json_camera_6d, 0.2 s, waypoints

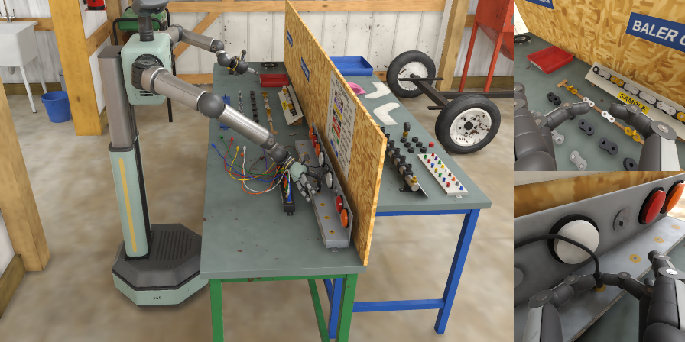R 259 71 1904, 75 63 -20, -53 39 -75, 7, tips 0 -14 129, 23 78 145, 0 11 131, -23 78 145. L -17 -581 2709, 70 15 70, 61 38 -69, 25, tips 0 23 129, 23 -102 129, 0 -20 131, -23 -103 129. Base. Camera 1057, 0 -87 -49
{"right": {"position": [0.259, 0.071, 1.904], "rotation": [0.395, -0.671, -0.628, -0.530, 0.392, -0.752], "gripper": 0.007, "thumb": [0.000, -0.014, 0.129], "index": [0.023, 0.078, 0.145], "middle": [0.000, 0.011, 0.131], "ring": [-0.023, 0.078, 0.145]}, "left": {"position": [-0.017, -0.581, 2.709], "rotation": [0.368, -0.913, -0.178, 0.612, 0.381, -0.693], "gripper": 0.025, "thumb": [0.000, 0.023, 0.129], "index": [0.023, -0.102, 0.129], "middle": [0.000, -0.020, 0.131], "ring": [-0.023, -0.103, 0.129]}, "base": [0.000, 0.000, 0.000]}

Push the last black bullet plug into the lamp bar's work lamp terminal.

{"right": {"position": [0.258, 0.077, 1.908], "rotation": [0.402, -0.668, -0.626, -0.526, 0.391, -0.755], "gripper": 0.000, "thumb": [0.000, 0.008, 0.110], "index": [0.023, 0.078, 0.145], "middle": [0.000, -0.024, 0.098], "ring": [-0.023, 0.077, 0.145]}, "left": {"position": [-0.016, -0.580, 2.708], "rotation": [0.368, -0.913, -0.177, 0.612, 0.382, -0.693], "gripper": 0.025, "thumb": [0.000, 0.023, 0.129], "index": [0.023, -0.102, 0.129], "middle": [0.000, -0.020, 0.130], "ring": [-0.023, -0.103, 0.129]}, "base": [0.000, 0.000, 0.000]}
